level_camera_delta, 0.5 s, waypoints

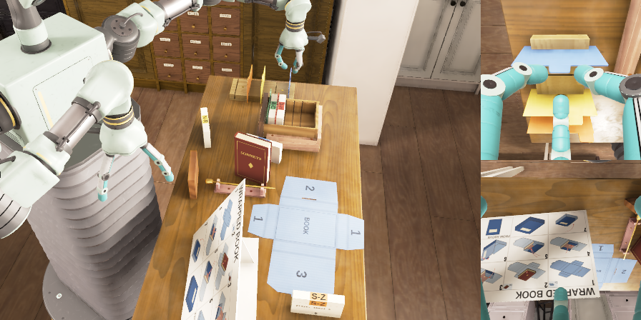R -236 750 686, 0 100 0, 61 0 79, 142, tips 0 -82 147, 71 41 147, -71 41 147. L 177 960 1381, 1 100 0, 37 -1 -93, 31, tips 0 24 146, 21 -11 146, -20 -11 146. Base. Camera 1098, 0 72 69, 100 0 0

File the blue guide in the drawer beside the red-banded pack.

R500500500 L500538503500499501501t500500500i501500500m500500500 B500500500
